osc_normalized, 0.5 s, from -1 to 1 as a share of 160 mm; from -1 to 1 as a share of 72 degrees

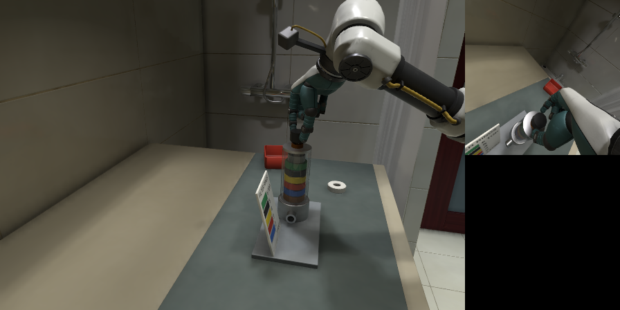R 576 -294 208, 12 3 -99, 18 -98 -1, 23, tips 15 21 124, 15 73 126, 6 44 74, -10 40 64, -21 39 59. Base. Camera 718 346 410, -2 -93 -37, -100 2 -1

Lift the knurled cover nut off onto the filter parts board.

[-0.006, 0.001, -0.004, -0.005, 0.000, -0.345, 0.52, 0.000, 0.000, 0.000, 0.000, 0.000, 0.000, 0.000, 0.000, 0.000, 0.000, 0.000, 0.000, 0.000, 0.000, 0.000, 0.000, 0.000, 0.000]
